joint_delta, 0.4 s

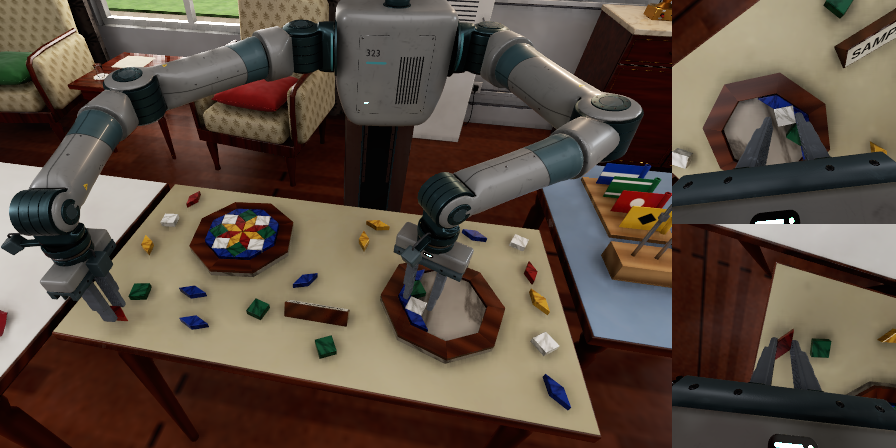R joints 87 56 -93 58 -88 84 -84, 678 -596 49, 0 0 -100, -100 7 0, 23. L joints 91 16 -99 85 -88 82 36, 647 27 57, 0 0 -100, -54 -84 0, 41. Torso joints 647. Base. Camera 1112 -145 695, -73 0 -68, -1 100 1

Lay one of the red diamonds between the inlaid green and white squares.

R523500499657489519624477 L508549504540501508308500 T502 B500500500
